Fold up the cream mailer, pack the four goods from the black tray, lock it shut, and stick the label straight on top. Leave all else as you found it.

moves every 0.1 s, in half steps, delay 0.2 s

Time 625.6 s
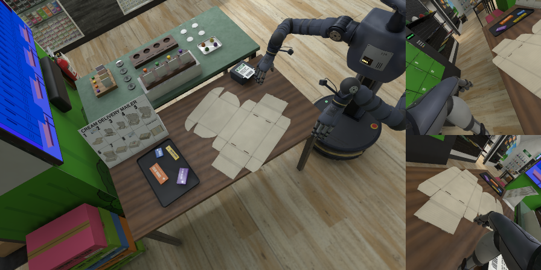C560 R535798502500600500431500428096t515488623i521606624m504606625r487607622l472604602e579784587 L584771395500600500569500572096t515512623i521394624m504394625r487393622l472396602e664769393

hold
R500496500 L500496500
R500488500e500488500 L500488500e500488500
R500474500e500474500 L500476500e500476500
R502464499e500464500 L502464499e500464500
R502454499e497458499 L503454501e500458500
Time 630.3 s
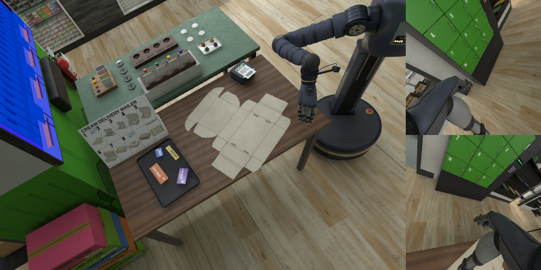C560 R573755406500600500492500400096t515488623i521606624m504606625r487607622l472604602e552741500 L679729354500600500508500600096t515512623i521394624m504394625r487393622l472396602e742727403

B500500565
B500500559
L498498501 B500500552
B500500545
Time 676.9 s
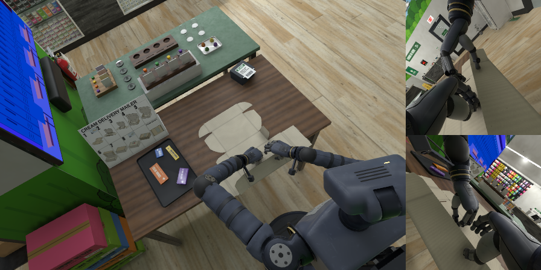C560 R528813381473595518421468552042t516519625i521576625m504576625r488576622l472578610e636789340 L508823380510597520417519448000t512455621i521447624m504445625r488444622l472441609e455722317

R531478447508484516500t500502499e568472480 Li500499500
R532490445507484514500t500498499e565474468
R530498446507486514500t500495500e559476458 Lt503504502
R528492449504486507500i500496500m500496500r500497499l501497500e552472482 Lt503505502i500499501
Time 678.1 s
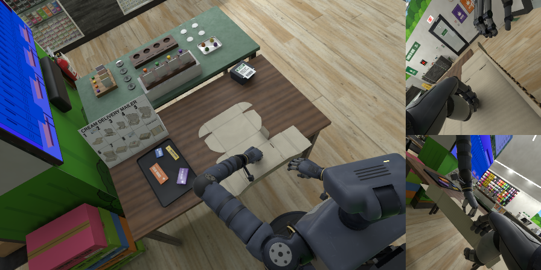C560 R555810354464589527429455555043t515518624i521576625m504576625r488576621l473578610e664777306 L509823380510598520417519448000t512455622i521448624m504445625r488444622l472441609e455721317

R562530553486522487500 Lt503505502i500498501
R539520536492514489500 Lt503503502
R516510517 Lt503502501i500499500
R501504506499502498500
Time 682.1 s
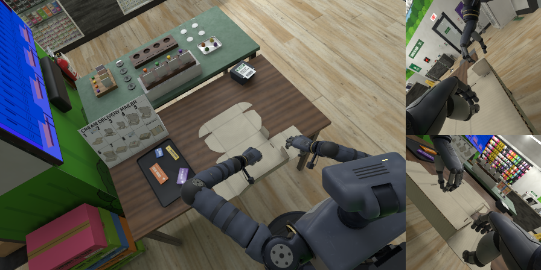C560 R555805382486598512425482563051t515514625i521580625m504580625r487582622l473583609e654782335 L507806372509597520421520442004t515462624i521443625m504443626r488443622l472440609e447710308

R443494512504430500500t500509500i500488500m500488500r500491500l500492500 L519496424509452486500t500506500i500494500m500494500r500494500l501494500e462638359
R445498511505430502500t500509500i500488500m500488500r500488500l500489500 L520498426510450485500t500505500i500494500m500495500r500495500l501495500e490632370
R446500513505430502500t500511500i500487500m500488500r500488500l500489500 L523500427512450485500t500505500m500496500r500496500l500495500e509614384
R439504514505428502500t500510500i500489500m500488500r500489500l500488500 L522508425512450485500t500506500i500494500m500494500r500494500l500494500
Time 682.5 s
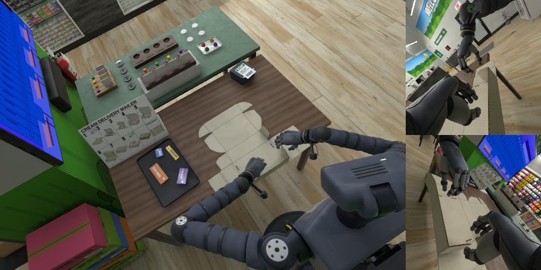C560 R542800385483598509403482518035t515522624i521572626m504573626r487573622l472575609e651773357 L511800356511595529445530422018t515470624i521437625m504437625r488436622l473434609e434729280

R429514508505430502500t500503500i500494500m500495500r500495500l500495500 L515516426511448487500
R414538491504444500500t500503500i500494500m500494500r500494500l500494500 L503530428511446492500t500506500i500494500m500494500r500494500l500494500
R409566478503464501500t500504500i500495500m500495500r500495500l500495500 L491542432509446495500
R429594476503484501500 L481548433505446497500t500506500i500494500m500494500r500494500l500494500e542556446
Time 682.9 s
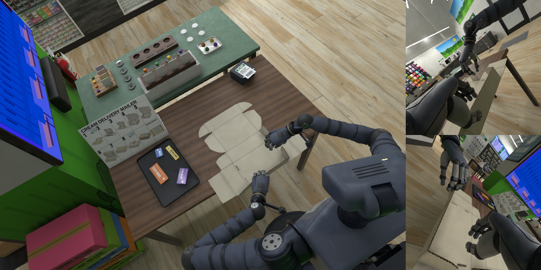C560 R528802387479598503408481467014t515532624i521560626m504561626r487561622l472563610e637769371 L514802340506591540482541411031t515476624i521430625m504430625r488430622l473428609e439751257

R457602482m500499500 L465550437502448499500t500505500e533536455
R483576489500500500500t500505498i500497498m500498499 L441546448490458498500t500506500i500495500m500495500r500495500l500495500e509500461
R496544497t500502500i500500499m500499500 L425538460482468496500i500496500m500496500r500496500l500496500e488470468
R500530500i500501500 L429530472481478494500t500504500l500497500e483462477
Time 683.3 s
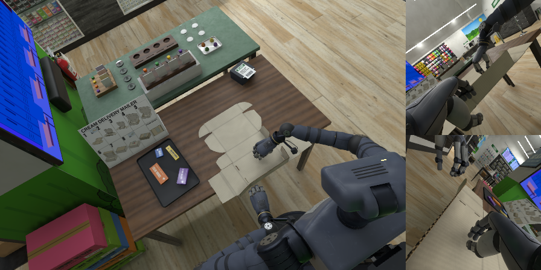C560 R514821382479598501412482456005t515536624i521555626m504557626r487556622l472559610e619776370 L506812326492590542518543412044t515482624i521424625m504424625r488423622l473421609e447762243

R501534497t499498502 L447522481485486497500i500498500r500498500e485470485
R501534497t499496502 L471512493492492497500
Rt499494502
Rt499493502
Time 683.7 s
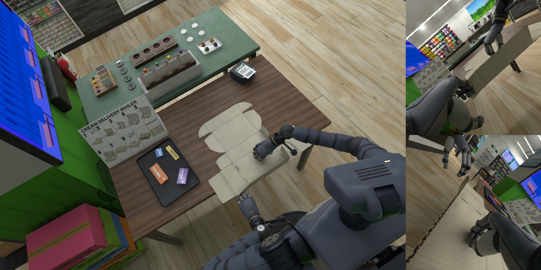C560 R515823382478598502412481456000t515543623i521556625m504556626r487556622l472558610e618777369 L493817320489595530533532411052t515487624i521420625m504420626r487419622l472418609e444755237

Rt499492503
Rt499491503
Rt499490503 L496502505
Rt499489503 L494504505
Rt499488503 L493504508
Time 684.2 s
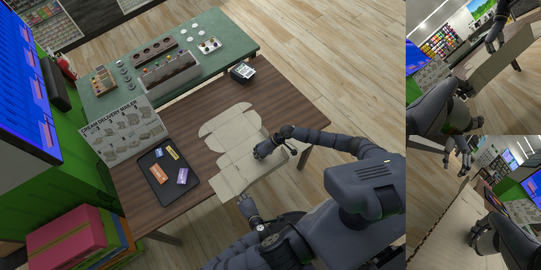C560 R515823382478598502412482456000t515542623i521556625m504556626r487556622l472558610e618777369 L493817320489595530534532411052t515487624i521420625m504420626r487419622l472418609e444755237

Rt499488503
Rt499487503 L496502505
R499536498
Rt499487503
Rt499487503 L487502518497500499500t500501500i500499500m500498500r500499500l500499500
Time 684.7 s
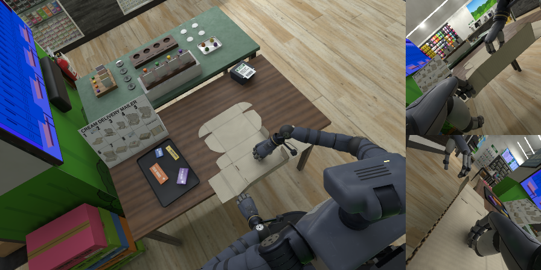C560 R514822382478598502412481456001t515540623i521556625m504556626r487556622l472558610e618777369 L492817320489595530534532411052t515487624i521420625m504420626r487419622l472417609e444755237

Rt499486504 L469500548495502498500
L459496569490504498500t500503500i500497500m500497500r500497500l500497500
L468494571486506496500m501497500
Rt499486503 L484492565486508494500t501504500i500496500m501495500r500496500
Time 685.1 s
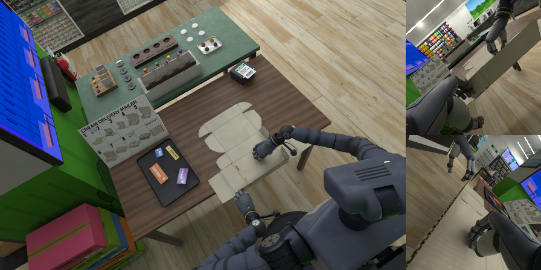C560 R514822382478598502412481456002t515539624i521556625m504556626r487556622l472558610e618777369 L487817328490596526533528410055t514488624i521418625m504419625r487418622l472416609e442754242

L500492561486510494500m501494500l500498500e491498557
Rt499485502 L515492555489510497500t500504500i500494500m500495500r500496500l501499500e497506558
L527496547495508498500e506516549
L535500536t500499500i501498500m499503500r500501500l500501500e514526544
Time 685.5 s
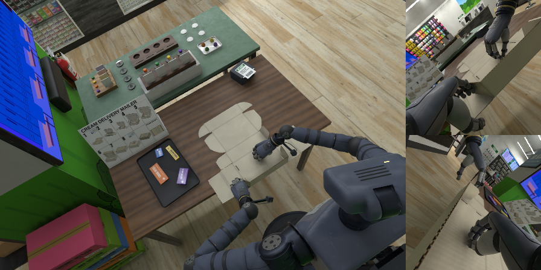C560 R514822382478598502412482456002t515539624i521556625m504556626r487556622l472558610e618777369 L488815340495598517527518406063t515492624i521416625m505413625r487414622l473413609e440754253

Rt499485503 L538502530500494500500l499500500e522536545
L540502524500486500500t500494500i500504500m500505500r500505500l499505500e529542546
L539502518500486500500i500504500m500505500r500505500e531540542
Rt499485504 L533504515500488500500t500489500i500511500m500511500r500511500l500510500
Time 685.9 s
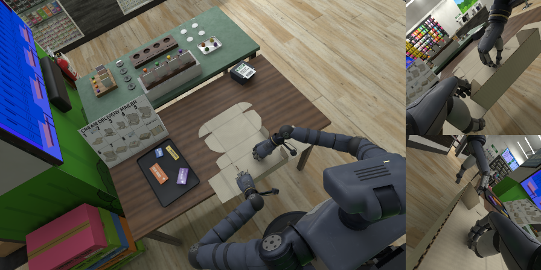C560 R514822382478598502412482456002t515539624i521556625m504556626r487556622l472558610e618777369 L495814346495598517529518406062t515492624i521414625m504415626r487414622l472414609e443759260

Rt499484504 L527504513499488498500t500497500i500501500m500501500r500505500l500503500
L520502512497490499500t500491499i500503499m500500499
L511502512498492501500t501483497i500507499m500501499
L504502512t501483497
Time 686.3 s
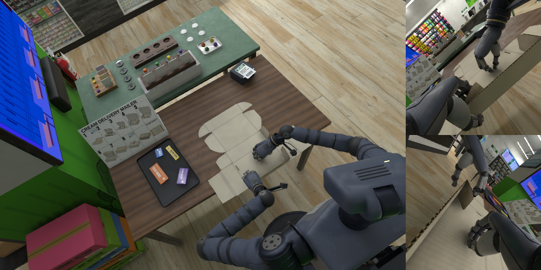C560 R514822382478598502412481456002t515539624i521556625m504556626r487556622l472558610e618777369 L503814348494598516538518409048t515484624i521420626m504422626r487423622l472422609e449766268

L499502512500498500500t502480495i500511499m500505499
L494502510t501488496i500507499
L487502509500504500500t501496499i500503500m500501500
L476502506500508500500t500502500i500499500m500499500
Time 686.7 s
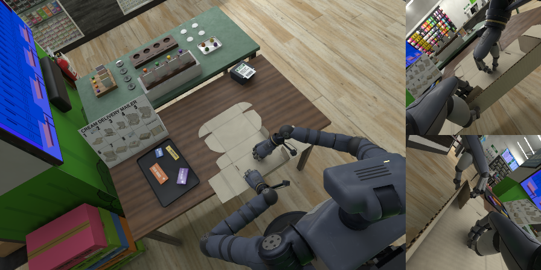C560 R514822382478598502412481456002t515538625i521556625m504556626r487556622l472558610e618777369 L504814349492598516541518410020t516463621i520430624m504426624r487422622l472421609e452769271

L464504501499512498500t499503501i500498500
L455508492499516498500t498502501i500498500m500499500
L449508484500518500500t498501500i500498500m500498500r500498500l500498500
Rt499484502 L449506480500516500500e465450451
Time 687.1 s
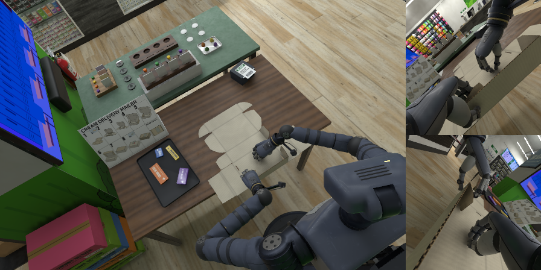C560 R514822382478598502412481456002t515539625i521556625m504556626r487556622l472558610e618777369 L498814348494598517533518407028t517469622i520428625m504425624r487422622l472421609e446763265

L454504477t499499499i500498500m500497500r500497500l500497500
R504534503 L464504478t500510501i500493500m500493500r500493500l500493500
R504524500 L473504478497498499500t499516503i500492501m500493501
R506508499 L469502489497502499500t499515502m500496501r500497500l500497500
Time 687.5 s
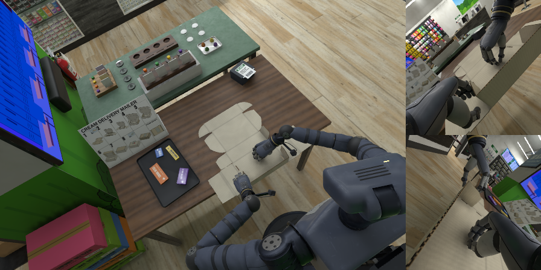C560 R514822382478598502412481456003t515538624i521556625m504556626r487556622l472558610e618777369 L490815343495598517526518405030t516469622i520426625m504422624r487419622l472418609e441756257

R508490498t500485503 L455500510500518500500t500511501i500496500
R512480493 L437498526500536500500t500508500i500496500m500499500
R515480481497500499500t501498501 L418496537498552501500
R517486473495500498500t500510499 L413494541502554499500t500504500m500498500r500499500l501499500
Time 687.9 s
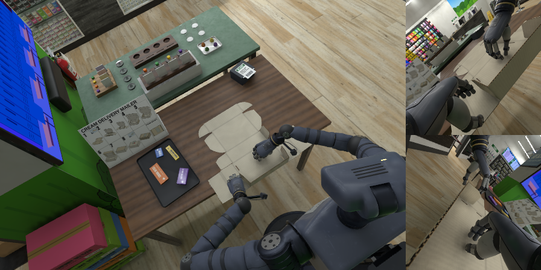C560 R515820381479598501412482456016t514524626i521556625m504556626r487556622l472558610e620776369 L479815344497599517513517402056t515488624i520417625m504416625r487415622l472413609e437746250

R515494476t500513498 L433492540510542497500
R513500482496502497500t500510498 L454494538514532497500
R511500483 L466496538516528496500
R512500480497500499500 L466494543518526495500t500501500i501499500m500499500
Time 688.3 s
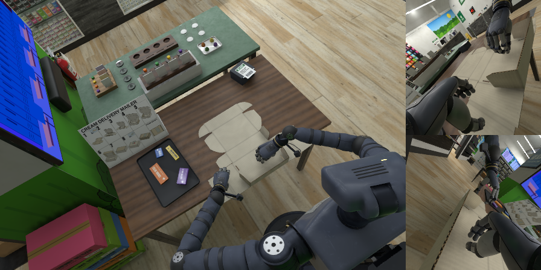C560 R518818376480598499412482456006t515534625i521556625m504556626r487556622l472558610e623776369 L466814351504598520483521404062t515491624i520415625m504415625r487414622l473412609e433736252

R514502475496498497500 L460492562530532493500e496450586
R516506471496500497500t500501500 L457492577540538490500t500501500i500499500r500499500l500499500e507486596
R515512476496500497500 L462496574537540489500e518520590
R509514484 L467496570536536490500e527548585
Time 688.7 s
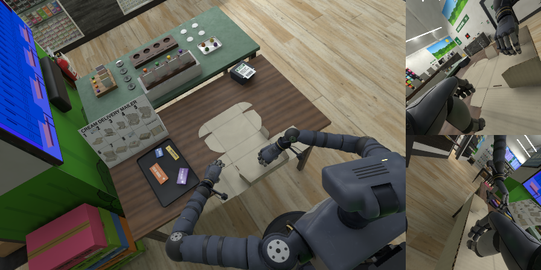C560 R521818370482598497411482457004t515537625i521556625m504556626r487556622l472558610e627777367 L457812366517590540460543419063t515492624i521414625m504414625r487414622l473411609e432726271

R504510491 L474506561531530490500e538560584
R503506496 L484526542523522492500
L493530526514512497500
L497516511506504499500
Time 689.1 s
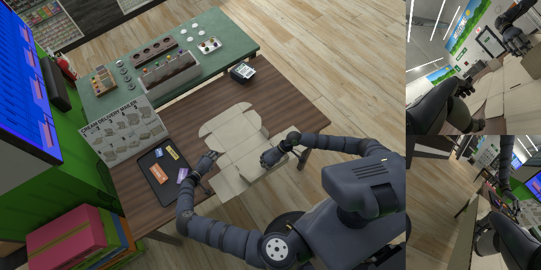C560 R523820368483598496411483457003t515538625i521556625m504556626r487556622l472558610e628777366 L452812379532579552448561440064t515492624i521414625m504414625r487413622l473411609e437734285

hold
L499500498
hold
hold
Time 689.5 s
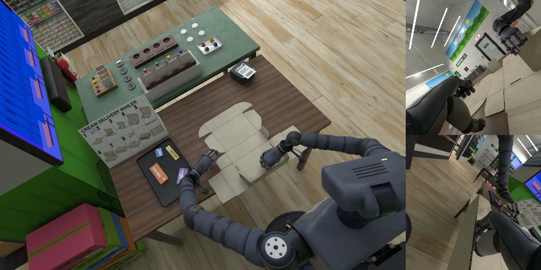C560 R523821368483598495411483457003t515538625i521556625m504556626r487556622l472558610e628777366 L451815381535576555446564445064t515492624i521414625m504414625r487413622l473411609e442741292

hold
R501500497 L501498497
R502498495 L503498496
hold
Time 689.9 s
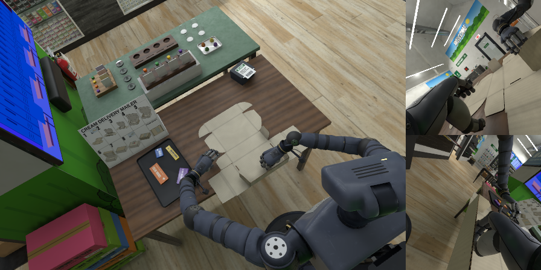C560 R523821368483598495411483457003t515538625i521556625m504556626r487556622l472558610e628777366 L451815381535576555447564445064t515492624i521414625m504414625r487413622l473411609e442741291

hold
hold
R501512502503500501500 L502504499
R503522501505500504500 L502506499
R504522498510500506500
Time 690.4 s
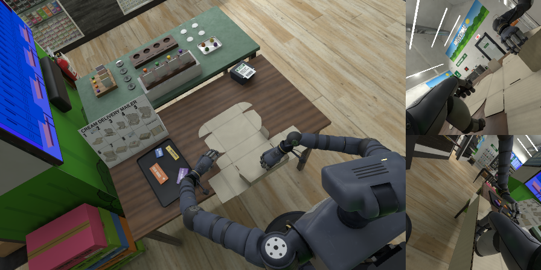C560 R523820368483598495411483457003t515538625i521556625m504556626r487556622l472558610e628777365 L452815381535576555447564445064t515492624i521414625m504414625r487413622l473411609e442741291

R503516496515500508500
R503516496516500509500 L504502503
R503514496514500509500t500499500 L510504506
R504510498509500504500 L520502512
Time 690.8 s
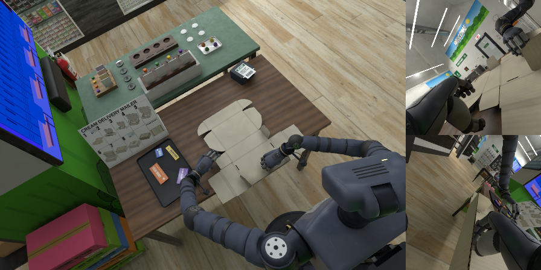C560 R523824368478597504412482455002t515538624i521556625m504556626r487556622l472558610e631779362 L452816381535576555447564445064t515492624i521414625m504414625r487413622l473411609e442742291

R502506499504500503500 L533500519
Rt501498500 L540498524
R500502500 L540500524
R498496501494500497500 L526500516
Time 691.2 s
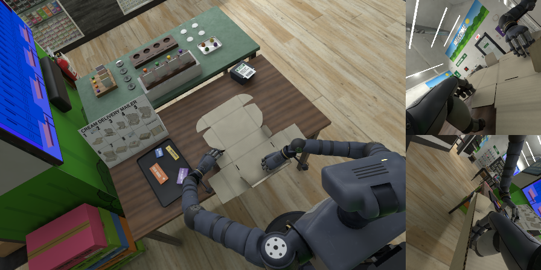C560 R524826367474596509413481454002t514539624i521556625m504556626r487556622l472558610e633779361 L457816384535576555447564445064t515492624i521414625m504414625r487413622l473411609e443742293

R497490504486500491500t501497501
R496486505483500489500
R497486506484500491500
R493480513490500494500
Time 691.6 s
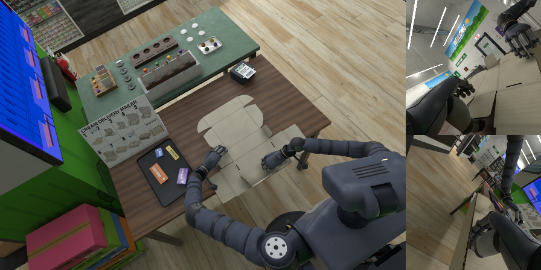C560 R524825367477597505412482455003t516538624i521556625m504556626r487556622l472558610e631779362 L462816387535576555446564445064t515493624i521414625m504414625r487413622l473411609e444742294

R486472521500500500500
R470472529516500509500t499500500 Lt501500501
R454482538530500518500t499501500
R441502551534500521500
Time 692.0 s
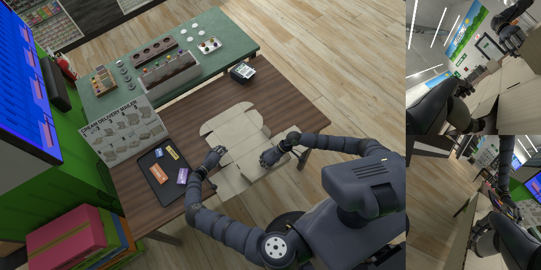C560 R522820370481598498412482457005t516536624i521556625m504556626r487556622l472558610e627777366 L462816387535576555447564445064t515493624i521414625m504414625r487413622l473411609e444742294

R438520558530500518500t500501500 Lt500499500
R460530539516500509500t500501500 Lt500498500
R486532516506500503500
R500530504
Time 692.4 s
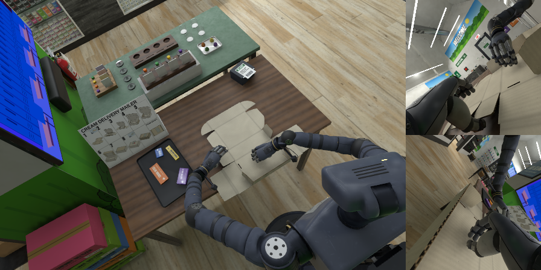C560 R509820381469593519414481452004t515537624i521556625m504556626r487556622l472558610e620778366 L462816387535576555447564445065t515494625i521414625m504414625r487413622l473411609e443742294

R504534500 L503498501
R500534500t502496501 L508494507498504501500t500498499
Rt503495502 L514486513498508501500
Rt504494502 L524472519500510500500
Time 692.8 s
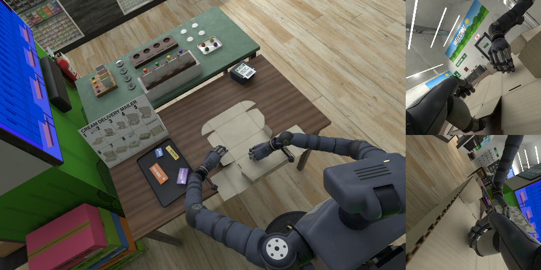C560 R508823384466591523415480452000t513541623i520556625m504556626r487556622l472558610e618779366 L463815386535576555446564445065t515493625i521414625m504414625r487413622l473411609e444741294

Ri501502501 L534464523498512501500
Rt505493502 L543468530498512501500
Rt506493502 L547478534498512501500e513480534
Rt506492503 L552492534499512498500t501498501e521490536
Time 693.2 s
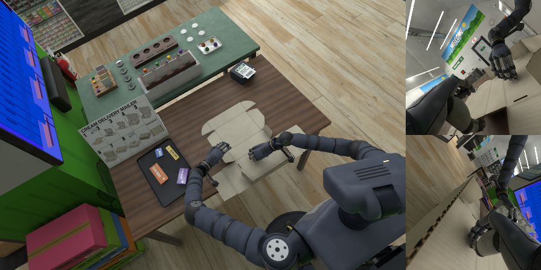C560 R507823384466591523415480452000t512541623i521554625m504556626r487556622l472558610e618779366 L468809389538577552442563449064t515493624i521414625m504414625r487413622l473411609e443737296

Rt507492503i501503502 L552504534499510498500
Ri501504502 L546518532498506501500
Rt507491503 L538528530
Rt508491503i501505501 L528536524
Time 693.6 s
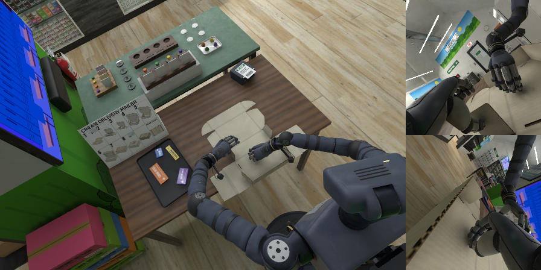C560 R507823384465591523415480452000t513541623i521554625m504556626r487556622l472558610e618779366 L480806395542577548438563454064t515492624i521414625m504414625r487413622l473411609e447735304

Rt508490503i500506501 L520536517
Rt508489503 L511530512
Rt509488503 L502518508t500500499
Rt509487503 L494500501t500501500
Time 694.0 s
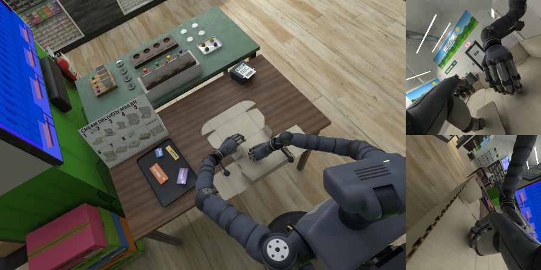C560 R507823384466591523415480452000t513541624i521555625m504556626r487556622l472558610e618779366 L487812400542578547437562454063t515492625i521414625m504414625r487413622l473411609e453741309

L487482498
Rt510486504 L476472492
Rt510485504 L466470486
Rt511485504 L457474482499498498500t500501500
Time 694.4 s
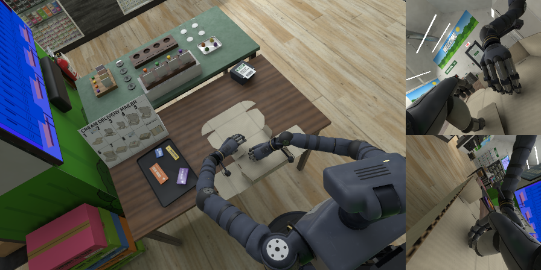C560 R507823384466591523415480452000t513541623i521557625m504556626r487556622l472558610e618779366 L486811399542578547437562454063t515492625i521414625m504414625r487413622l473411609e451739308

Rt511484504i500498500 L455484479501496497500
Rt511484503i500497499 L453496480501494497500e480486474
Rt511483503 L458504481499492498500
Rt512483503 L475506491
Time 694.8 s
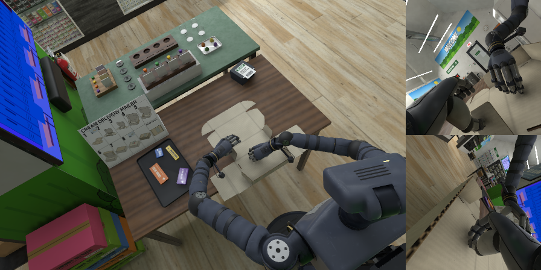C560 R507822384466591523415480452002t514540624i521558626m504556626r487556622l472558610e618779366 L478806394541577549438563453064t515493625i521414625m504414625r487413622l473411609e446735302

hold
Rt512483503
hold
Rt512482504
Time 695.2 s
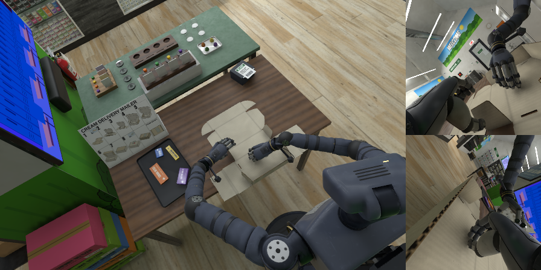C560 R507823384466591523415480452002t514539623i521556625m504556626r487556622l472558610e618779366 L473806392540577550440563451064t515493625i521414625m504414625r487413622l473411609e444735300

Rt513482504 L497502504500500500500
Rt504495502i500498500m500499499 L496508509495508503500t500496500i500505500m500505500r500505500l500503500
Rt502504499i499496499m500498499 L495516516485522510500l500503500e530508543
Rt503508497i499494498m500497498 L496522522478532514500i500505500m500505500r500505500l500502500e552516561
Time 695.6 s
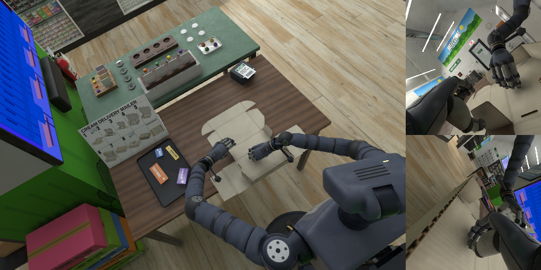C560 R507823384466591523415480452002t514539623i521556625m504556626r487556622l472558610e618779366 L473806392540577549439563451064t515493625i521414625m504414625r487413622l473411609e444734300

R505534502t503507498m500498499 L495524521474532516500t500494500i500505500m500505500r500505500l499502499e566528569
Rt502504499i500496499 L498524513476520524500t500491500i500505500m500505500r500505500l499504498e539506545
L499522507478506532500t500494500i500508500m500507500r500508500l499501499e506478515
L498518505478500536500t500489500i500505500m500510500l499490499e493462504
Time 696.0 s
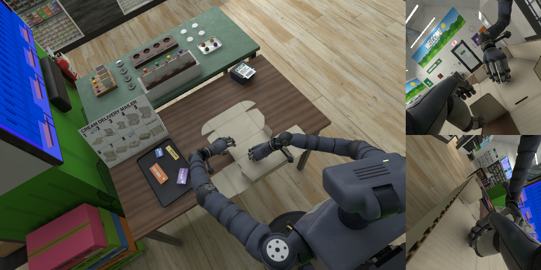C560 R506823383465591522415479452000t515544622i520554624m504553624r487556622l472558610e618779366 L473811394539588527423548457051t515487625i521421626m504421625r487420622l473418611e455738312

Rt501501500 L500516504478498539500t500489500i500508500m500507500r500508500e494458510
Rt501500500i501497499m500501500 L501512506480498535500t500489500i500511500m500511500r500512500e500462513
Ri501498499 L501510506484500529500t500498499i500503500m500501500r500508500l501499500e508470516
Rt501499501i501498500 L498508505487500523500t500493498i500505499m500504500r500507499e510480515
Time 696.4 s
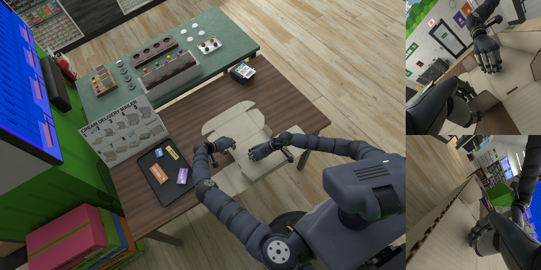C560 R506823383465591522415479452000t515544622i520554625m504553624r487556622l472558610e618779366 L472815394511599510414514452025t515473625i521432626m504433625r487432622l472410609e455730315

Rt501500500 L497506504491498516500t500496500i500506500m500505500r500506499l500504500
Rt501501499i500496499 L500504504t500498500i500505500m500505500r500506500l500505500
Rt501501500i500497499 Lt500499501i500505500m500505500r500505500l500505500
Rt501500500i500498499 Lt500497500i500506500m500505500r500505500l500505500
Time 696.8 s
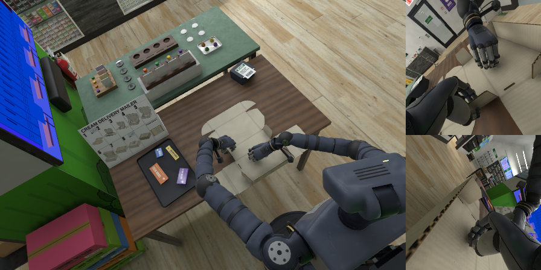C560 R506823383465591522415479452000t515543622i521554625m504554624r487556622l472558610e618779366 L472815394498600503413500451014t515468624i521439626m504438625r487441621l472414609e457726318

Rt501502500i500497499 Lm500505500r500505500l500505500
Lt499496500i500506500m500505500r500505500l500505500
Lt499496500i500506500m500505500l500505500
Lt500496500m500505500l500505500
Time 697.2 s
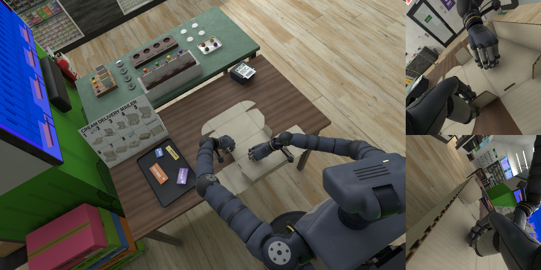C560 R507823383465591522415479452000t515544622i520555625m504554624r487556622l472558610e618779366 L472815394498600503413500451006t515465624i521445626m504444625r487447622l472421609e457726318

Rt501500500i500497499 Lt500495500l500505500
Rt501499500 Lt501494498i500505498m500501499r500504500l500511500
Lt501488495i500508497m501502498l500518500
L501496497t502483493i499510496m501504497l501522500
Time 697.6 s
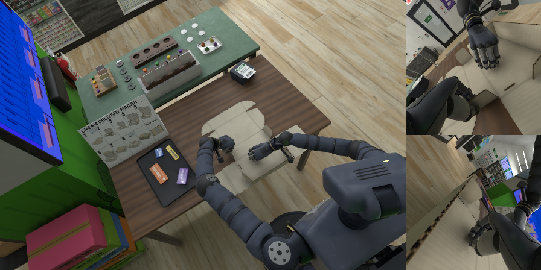C560 R507823383465591522415479452000t515544622i520555624m504554624r487556622l472558610e618779366 L472815394498600503413500451000t515463625i521448626m504448626r487449622l472427609e457726318

Rt501502499i501496499m500499500 L506484490e478482480
Rt501504499i500495499 L509476482i499511495m500505498e472476476
Rt501505499 L511476478e476468481
L510482485l500501500e485478488
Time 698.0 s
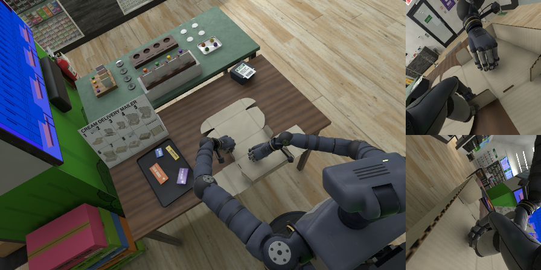C560 R506823383465591522415479452000t515544622i520554624m504554624r487556622l472558610e618779366 L473813392498600504413500450000t515462624i521448626m504448625r487453622l472449610e455725316

Rt501503499
Rt501501499i501498499
Rt501499500m500501500
Rt501498501i501499500 L500498500t504481493i497512496
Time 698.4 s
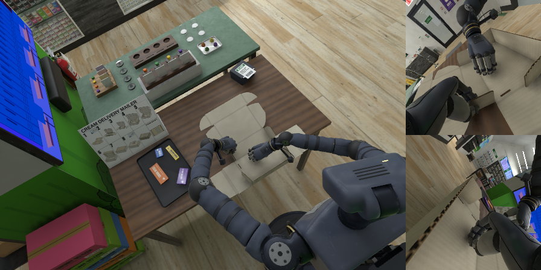C560 R506823383465591521415478452000t514544622i520554624m504553624r487556622l472558610e618780366 L475811390498600504413500451000t514462624i522449625m504448625r487453622l472451609e451721313

Rt501500500i500498500 L503496494505500504500t505472486i497517492m501507496
Rt501503499i500496499m500499500 L506494486514500509500t506470485i497518491m501508495
L514492475526500516500t506469485i499519491m500509495
L520492465539500522500t506470486i498520491
